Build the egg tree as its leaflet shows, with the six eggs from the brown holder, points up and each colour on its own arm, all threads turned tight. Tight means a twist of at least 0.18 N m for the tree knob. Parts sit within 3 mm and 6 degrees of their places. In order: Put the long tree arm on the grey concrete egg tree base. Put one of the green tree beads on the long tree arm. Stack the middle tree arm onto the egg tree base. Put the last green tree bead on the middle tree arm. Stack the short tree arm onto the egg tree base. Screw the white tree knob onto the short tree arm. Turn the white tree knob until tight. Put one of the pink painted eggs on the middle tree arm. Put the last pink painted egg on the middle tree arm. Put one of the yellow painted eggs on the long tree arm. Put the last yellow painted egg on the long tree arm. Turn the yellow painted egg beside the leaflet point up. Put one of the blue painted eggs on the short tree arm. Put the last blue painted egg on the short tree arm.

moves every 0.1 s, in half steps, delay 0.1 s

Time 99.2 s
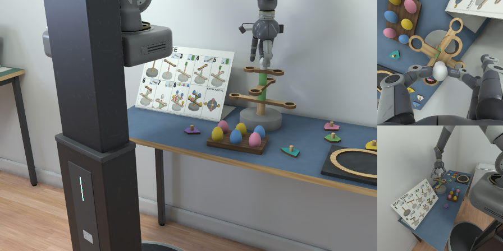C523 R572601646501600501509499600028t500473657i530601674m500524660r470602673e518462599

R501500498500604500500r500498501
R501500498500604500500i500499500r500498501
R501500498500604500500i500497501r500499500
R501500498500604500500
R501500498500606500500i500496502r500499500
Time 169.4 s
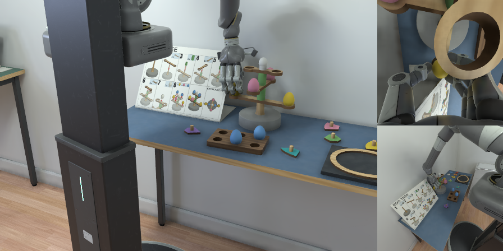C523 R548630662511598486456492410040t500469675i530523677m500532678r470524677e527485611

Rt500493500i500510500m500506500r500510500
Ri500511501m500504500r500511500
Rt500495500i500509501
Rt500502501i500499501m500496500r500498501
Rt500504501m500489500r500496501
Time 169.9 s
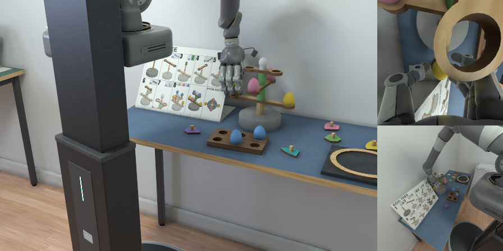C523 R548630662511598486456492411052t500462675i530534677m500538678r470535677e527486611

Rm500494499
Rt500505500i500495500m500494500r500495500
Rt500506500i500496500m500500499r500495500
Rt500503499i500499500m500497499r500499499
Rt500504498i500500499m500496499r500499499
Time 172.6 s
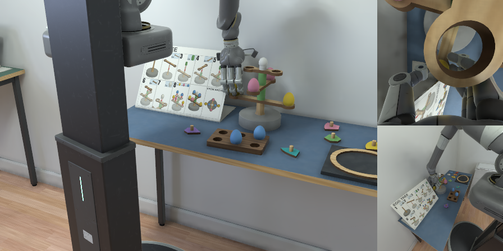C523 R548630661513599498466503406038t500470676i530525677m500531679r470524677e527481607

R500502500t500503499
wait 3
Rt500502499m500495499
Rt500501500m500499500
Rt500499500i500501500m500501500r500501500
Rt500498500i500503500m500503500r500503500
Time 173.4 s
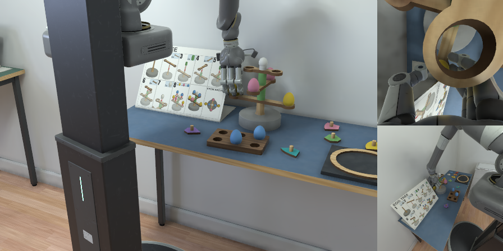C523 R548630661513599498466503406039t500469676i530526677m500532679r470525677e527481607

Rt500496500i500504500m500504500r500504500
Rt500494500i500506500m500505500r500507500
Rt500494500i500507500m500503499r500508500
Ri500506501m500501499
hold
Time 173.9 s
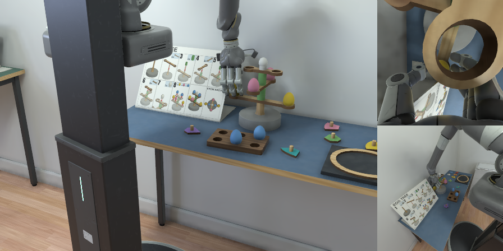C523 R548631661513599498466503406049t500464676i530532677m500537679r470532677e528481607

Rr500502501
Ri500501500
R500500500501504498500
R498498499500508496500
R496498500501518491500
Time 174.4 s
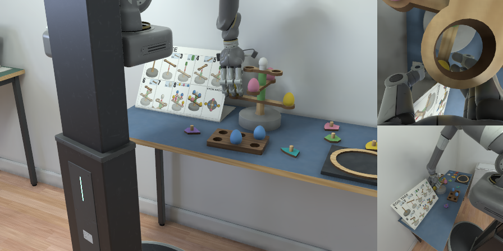C523 R548631661514599498464503407051t500462676i530536678m500536678r470536678e527481607

R493500500502528485500
R494500501502532482500
R493498503502532482500
R494500501502524485500
R497500501502516489500
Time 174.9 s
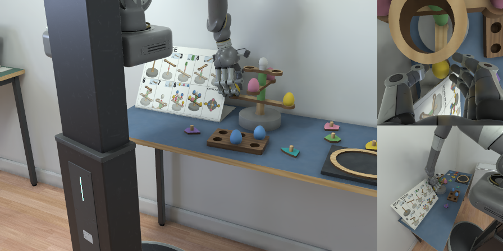C523 R546631661526596495442512419051t500462676i530536678m500536678r470536678e515478619

hold
R500498500499502497500
hold
hold
Rt500503500i500498500m500497500r500497500
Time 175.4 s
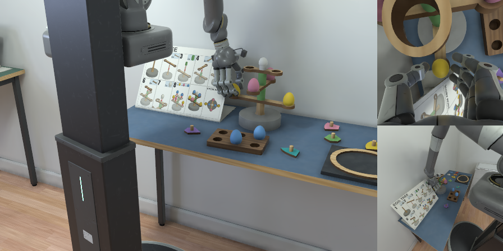C523 R546630661530595494438514423051t500462676i530536678m500536678r470536678e510477623

Rt500505500i500495500m500495500r500494500
Rt500505500m500495500
Rt500505500i500495500m500495500r500494500
Rt500505500i500495500m500495500
Rt500501500i500499500m500499500r500499500
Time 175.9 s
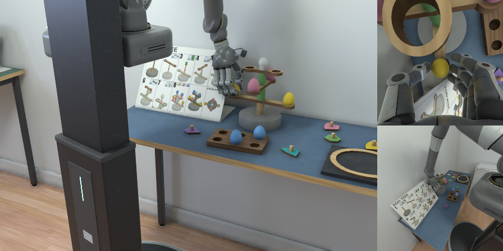C523 R546630661530595494439514422041t500467676i530530678m500531678r470529678e510477623

Rt500503499m500498499r500499499
Rt500506498i500499499m500497499r500498499
Rm500496499
R500498500t500507499i500497500m500494499r500496500
R500496500
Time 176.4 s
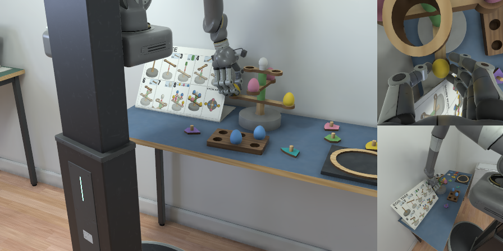C523 R546630661530595494439514422038t500470675i530528677m500531678r470527677e510477623

R500492500i500498500m500493499
R500492500i500498499m500491498r500498499
R501494498i500498500m500492499
Rt500504499i500499500m500493499r500499500
hold
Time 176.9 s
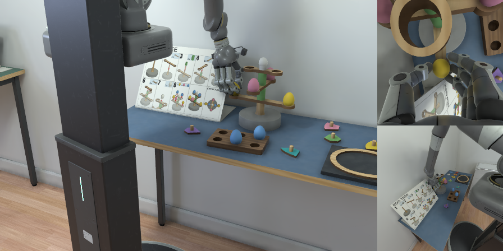C523 R546629661530595494439514422038t500471676i530525677m500532679r470523677e510476622

Rt500503499i500501500r500501500
R498500499499500502500t500502499m500494498r500501500
R500500500497494508500t500501500m500494499
R502500501498488515500
R504500500498484518500t500504499m500493498
R504500500498484518500
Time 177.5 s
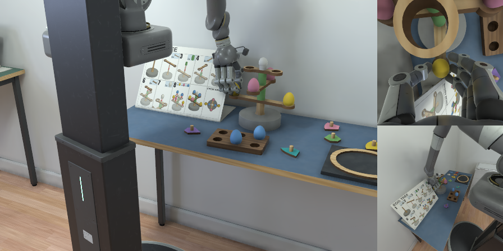C523 R546629661525597493441510420038t500469676i530526677m500531679r470524677e515477618

R503498502496484518500
R503498502497482520500m500494499
R504500500497482520500
R504500500498484518500
R502504501498490511500
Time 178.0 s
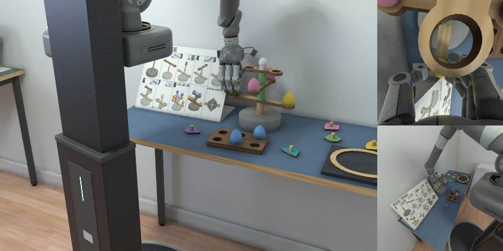C523 R547629662509599493455498411038t500470676i530526677m500531679r470524677e528482607

R500506500500496504500
R498508499
R500506500
R500506500
hold
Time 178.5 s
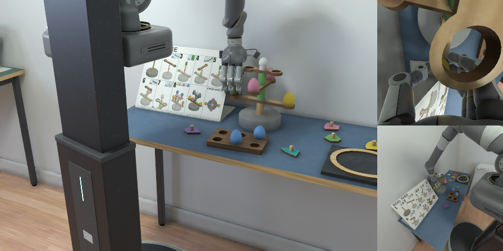C523 R547630662504600493459495409038t500470676i530526677m500531679r470524677e532485604

hold
hold
Rt500502499m500496499
Rt500501500m500499500
Rt500499500i500501500m500501500r500501500
Rt500497500i500503500m500502500r500503500
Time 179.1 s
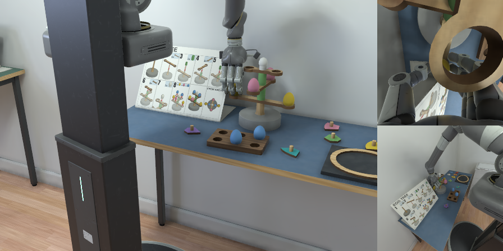C523 R547630662504600493459495409039t500470676i530526677m500532679r470524677e532486605

Rt500496500i500505500m500503500r500505500
Rt500493500i500507500m500506499r500509500
Rt500493500i500508500r500510500
Ri500507500m500503499r500508500
Ri500504501r500505501
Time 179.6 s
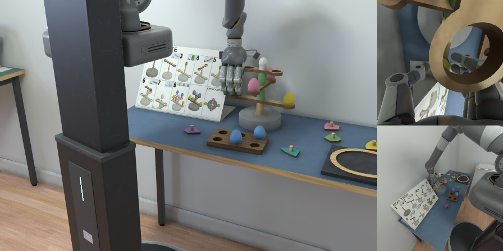C523 R547631662504600493459495409052t500463676i530534677m500538678r470534677e532486605

Ri500502501m500499500
Rt500499500
R500498500
R500482500
R498460499
R491436487
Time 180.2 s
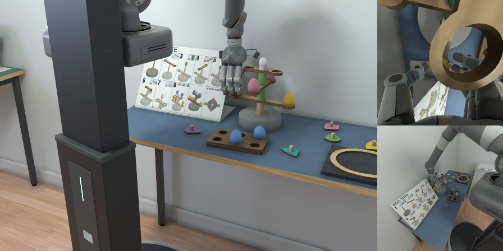C523 R547629662504600493459495409053t500461676i530537678m500537678r470537678e531485604

R483422471
R481428443500498500500
R484444417501498503500
R489458401501498503500
R495466395501498503500
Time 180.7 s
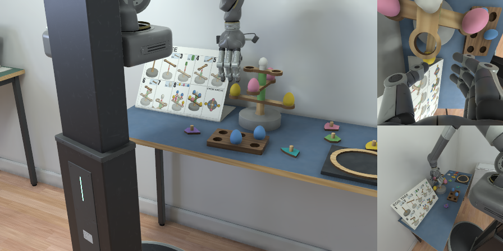C523 R543611650504600494460496408053t500461676i530537678m500537678r470537678e527467592

R501466397501496503500
R511464399502496504500
R526462401
R541462408501498503500
R556468417501496503500
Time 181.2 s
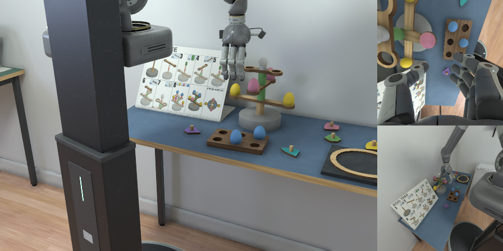C523 R545601622503600496463498407053t500461676i530537678m500537678r470537678e522453570

R569478427502496504500
R568516441
R555562454502498501500
R537592471502496501500
R519604484
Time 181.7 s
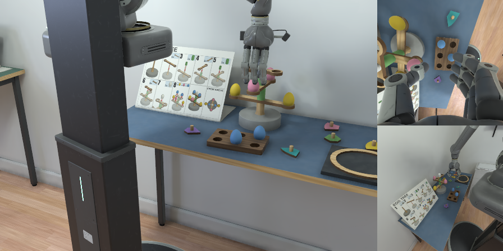C523 R561603603501600498466499406053t500461676i530537678m500537678r470537678e527456553

R507606493500498500500
R502606497503498499500
R500596500
R499580502
R499558502
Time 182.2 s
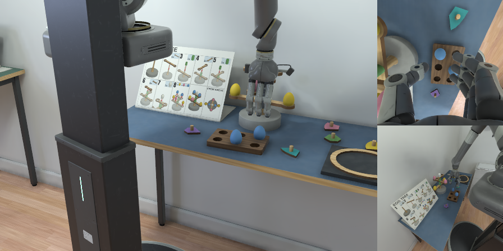C523 R564631601499600500468500405053t500461676i530537678m500537678r470537678e541475558

R497538501
R500518500
hold
R500500500500498500500
hold
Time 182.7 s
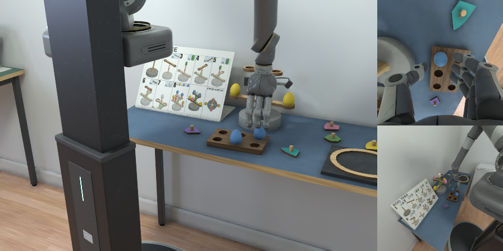C523 R564640601500600500468500405053t500461676i530537678m500537678r470537678e544482563

hold
R500512500
R500528500
R501542498
R501550498
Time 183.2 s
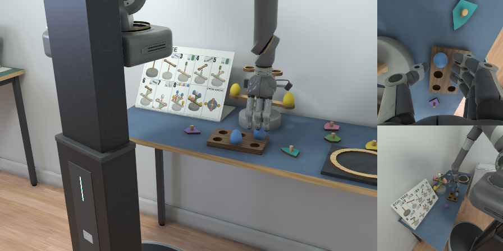C523 R564643601500600500469500405053t500461676i530537678m500537678r470537678e545484563

R501544498
R501532498
R500516500
hold
hold
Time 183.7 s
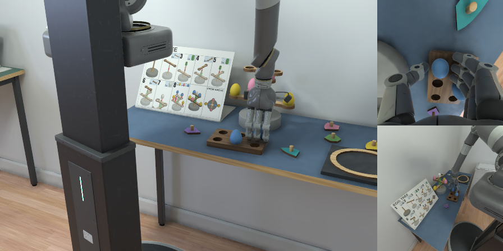C523 R564653600500600500469500405053t500461676i530537678m500537678r470537678e548492567

R500500500t500504500i500495500m500496500r500496500
Rt500510500m500490500r500495500
Ri500494500m500495500r500495500
Rt500505500i500494500m500495500r500495500
Rt500499500i500494500m500500499r500495500
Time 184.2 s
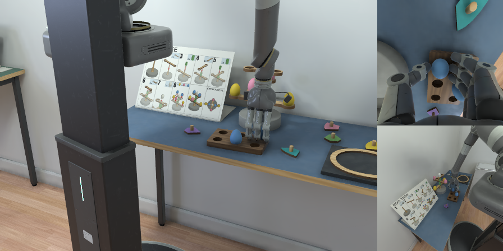C523 R564653600500600500469500405041t500467676i530533678m500531678r470533678e548492567

Rt500501500i500499500m500499500r500499500
Rt500505499i500500499m500498499r500500499
Rt500508498i500499499m500496499r500499499
Rt500509498m500495499r500498499
R498498499i500498500r500498500
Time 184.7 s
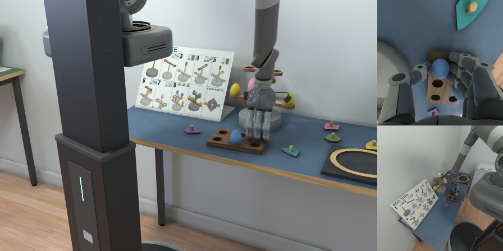C523 R564653601500600500469500405040t500469676i530528678m500532678r470530677e548492567

R498492499m500494499r500498500
R500476500i500498500m500492499r500498500
R500456500
R501428498
R500404500
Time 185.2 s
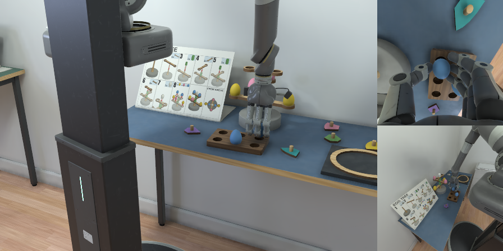C523 R564648600500600500468500405039t500471675i530526677m500533679r470527677e547488565

R502392501
R501390503
R501392506
R504392509
R507390511
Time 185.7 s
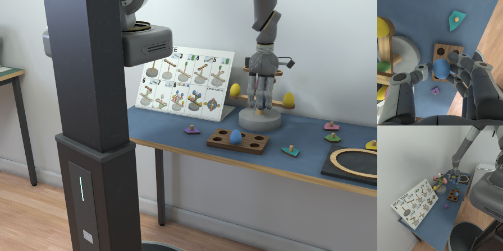C523 R565619601501600500469500405039t500471675i530526677m500533679r470527677e536467554

R507392516m500491498
R509394520
R512394526e468470468
R517396534e485490455
R522398537e495502459
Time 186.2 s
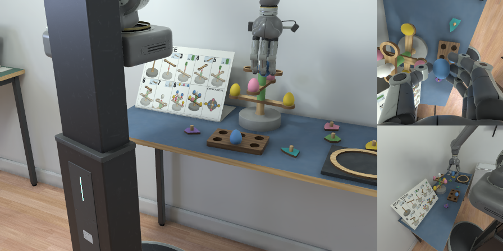C523 R567589606501600500469500405039t500471675i530526677m500533679r470527677e523453547

R523402543e501506475
R525404551e512516484
R527408559e521522497
R532414562e529526511
R535426572e540536527
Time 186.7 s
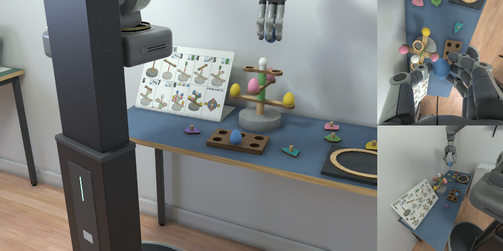C523 R573563618500600500469500405039t500471675i530526677m500533679r470527677e524455541

R538446578e545542542
R535502572e545548552
R528560557e545552549
R517594537e541554533
R511606521e536554518
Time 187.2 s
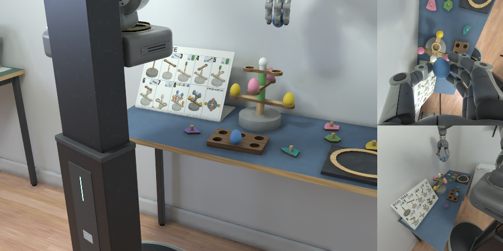C523 R582557636499600500469499405039t500471675i530526677m500533679r470527677e536467552

R504610509e533552511
R501608503e529550506
R499596502e525546506
R499580502e520540505
R500558500e514530504
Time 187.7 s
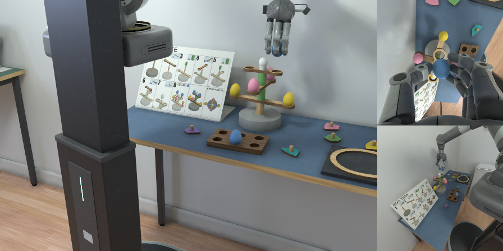C523 R583585639499600500469499405039t500471675i530526677m500533679r470527677e544481556

R498536499e508518503
R498516499e503508499
hold
hold
hold
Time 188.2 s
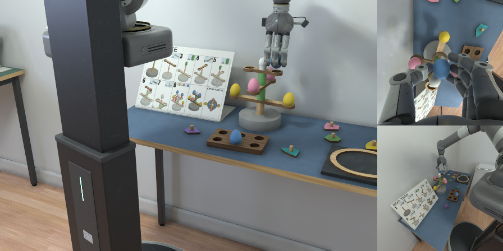C523 R583594639500600500469500405039t500471675i530526677m500533679r470527677e546486556

hold
R502514504495500504500
R503526507493500507500
R503526507
R502518501
R499510497
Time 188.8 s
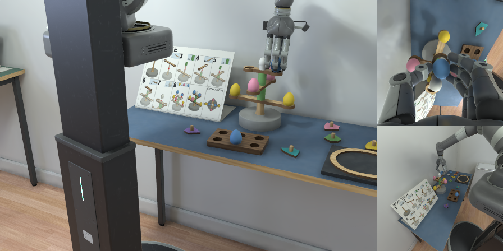C523 R584599640496600497469496405039t500471675i530526677m500533679r470527677e548489560

R500506500
hold
hold
Rt500504499m500490497
hold
